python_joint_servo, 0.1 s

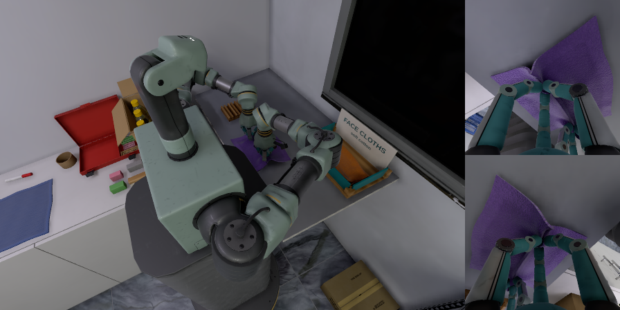R joints 80 -19 -104 81 -125 92 76, 348 206 42, 0 0 -100, -100 3 0, 8, tips 0 -10 143, 8 7 143, -15 2 144. L joints 70 71 -92 125 -135 91 26, 354 352 41, 0 0 -100, 100 -5 0, 6, tips 0 9 143, 6 -5 141, -16 -4 145. Torso joints 471. Base. Camera 20 -358 851, 19 61 -77, 90 -43 -12
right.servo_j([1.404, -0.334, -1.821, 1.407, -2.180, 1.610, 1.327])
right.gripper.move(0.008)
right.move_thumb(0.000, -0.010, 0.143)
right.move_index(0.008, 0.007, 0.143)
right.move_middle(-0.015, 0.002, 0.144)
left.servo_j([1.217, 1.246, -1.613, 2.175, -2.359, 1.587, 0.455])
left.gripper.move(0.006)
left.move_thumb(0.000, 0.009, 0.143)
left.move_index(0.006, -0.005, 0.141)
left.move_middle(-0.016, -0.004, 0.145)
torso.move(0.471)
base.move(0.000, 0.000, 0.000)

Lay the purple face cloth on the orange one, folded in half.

right.servo_j([1.413, -0.327, -1.820, 1.414, -2.173, 1.623, 1.327])
right.gripper.move(0.000)
right.move_thumb(0.000, 0.004, 0.135)
right.move_index(-0.010, -0.006, 0.130)
right.move_middle(0.010, -0.005, 0.130)
left.servo_j([1.227, 1.254, -1.612, 2.172, -2.358, 1.600, 0.443])
left.gripper.move(0.002)
left.move_thumb(0.000, -0.005, 0.135)
left.move_index(-0.008, 0.005, 0.131)
left.move_middle(0.011, 0.006, 0.129)
